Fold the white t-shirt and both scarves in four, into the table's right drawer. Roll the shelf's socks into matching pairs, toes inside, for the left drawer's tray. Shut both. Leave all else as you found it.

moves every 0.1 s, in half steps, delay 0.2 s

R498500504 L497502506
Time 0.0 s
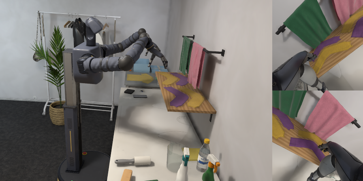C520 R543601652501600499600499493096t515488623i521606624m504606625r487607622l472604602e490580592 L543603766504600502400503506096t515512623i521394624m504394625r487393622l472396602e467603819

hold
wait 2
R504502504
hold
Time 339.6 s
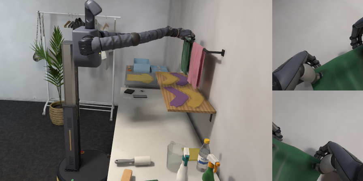C520 R613559719562571534575434500018t515528625i522560627m504562626r487561623l472559610e500556665 L612559763579556476442582500017t515472625i521440627m504440627r487440623l472443610e486577804

Lt501491498i499506498m500506498r500504498l501502499
Rr501496499l501497499 L506512505t501487497i499508497r500503499l501503499
hold
Lm501506498l501502499
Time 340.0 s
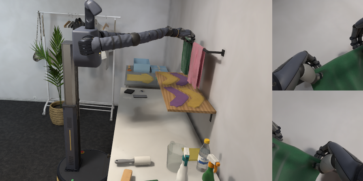C520 R613560719562571533576434500017t515530625i521561626m504562626r487562622l472559610e500556665 L612559763579556476443582500016t515472625i521441627m504441626r487441622l472445610e486577804

hold
hold
R511502509l500498499 L504510504
Lt501487496l500501500
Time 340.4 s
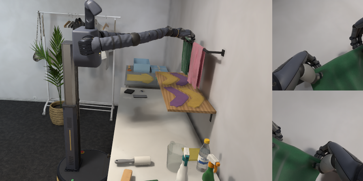C520 R613560719562571533576434500017t515530625i521561626m504562626r487562623l472559610e500556665 L612559763579556476443582500016t515472625i521441627m504440627r487440622l472445609e486577804

R509500509 L502508504t501488497
hold
Rl501499500 L502508504t501487497l501502499
R507498509 L500508504t501486496i499509497m500507497
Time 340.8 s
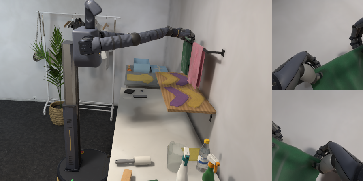C520 R613560719562571533576435500017t515529625i521561626m504562626r487562623l472559609e500556665 L612559763579556476442582500016t515471625i521441627m504440627r487440623l472445610e486577804

L500506504
L500506504t501489497i500508497m500507497l500501500
R505496509 L497506506
hold
L498504504
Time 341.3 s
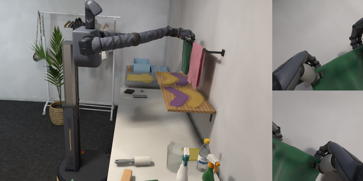C520 R613559719561572533576435500017t515529625i521561626m504562626r487562623l472560610e500556664 L612559763579556476442582500015t515471625i521441626m504440627r487440623l472445610e486577804

R503494508 Ll500502499
L496504504
R503494508
L495504506
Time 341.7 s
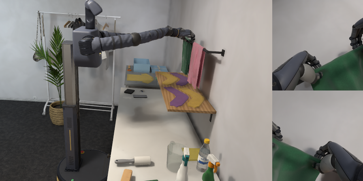C520 R613559719561572533576435500017t515530625i521561626m504562626r487562623l473560610e500556664 L612559763579556476442582500015t515470625i522441626m504440627r487440623l472446609e485577805

R503494508 L495504506t501490498
R501492508
L497504506
hold
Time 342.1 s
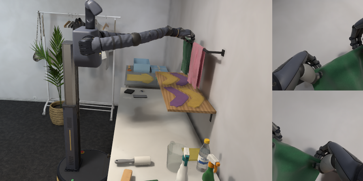C520 R612559719561572533576435500016t515530625i521560625m504562626r487562623l473559610e500555663 L611559763579556476442582500013t515469624i522442626m504440627r487440623l472447609e485577805

R509500507500500502500l500499500 L502506504t500493498
Rt500506498 Lt500495498i499503499r500502499
R515504508 Lt501494498
Rt500505498 Lt501493498i500504499m500504499
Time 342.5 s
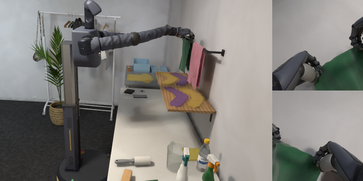C520 R611557719561572534576435500001t516541623i521555624m504559625r488560622l473558609e500555663 L609558763579556476442582500002t515462623i521446624m504443625r488443622l472447609e485578805

Rt500502500i500500501m500498500
Rt500503499i500499500
Rt500504499m500497500 Li499505499m500505499
Rt501506498i500496499m501496499l500499500 Lt501493498
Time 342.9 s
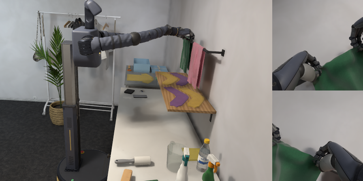C520 R611557719561572534576435500001t516541623i521556625m504559625r488560622l473558609e500555663 L609558763579556476442582500001t515461623i521446625m504444625r487444621l472447609e485578805

Rt501507498r500497499
Lt501492498i500506498m501505498
hold
Rt500505498
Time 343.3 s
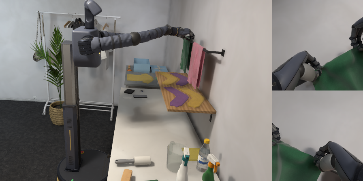C520 R611557719561572534576435500001t516541623i521555625m504559626r488560622l473557609e500555663 L609558763579556476442582500001t515462623i521447625m504444626r487444621l472447609e485578805

Rt500503499i500498499r500498499 Lt501491497m500506498
Li499507498
Rt500504499
Rt500506498i499497499
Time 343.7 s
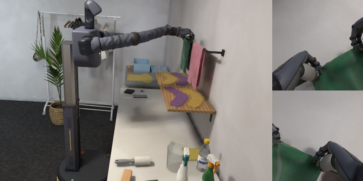C520 R611557719561572534576435500001t516541623i521555625m505558625r487560622l473557609e500555663 L609558763579556476442582500001t516461624i521447625m504445626r487444621l472447609e485578805

Rt500507498i499496499m500496499
Rt500504499i500497500
Rt500503499i500498500
Rt500504499i500497499
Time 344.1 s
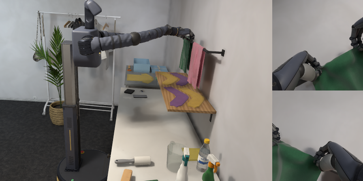C520 R611557719561572534576435500001t516541623i521555625m504558626r487560622l473557609e500555663 L609557763579556476443582500001t516462624i521447626m504445626r488444621l472447609e485578805

Rt500506498i500496498m500495498
Rt500507497
Rt500508497i500495498
hold
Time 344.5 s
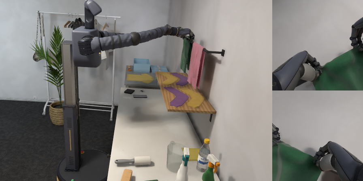C520 R611557719561572534576435500001t516541624i521555625m504558626r487559622l473557609e500555663 L609557763579556476443582500001t516462624i521447626m504445626r488444621l472447609e485578805

hold
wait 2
R511504509t501514494i499492497m500493497r500498499l500499500 L507512507t501484494i499511496m501508497r500501500
Rt501515494 Lt503475489i499515493m501510496r500502499l501501500
Rt501516494i499491497m500492497r500497499 L506510505i499516493
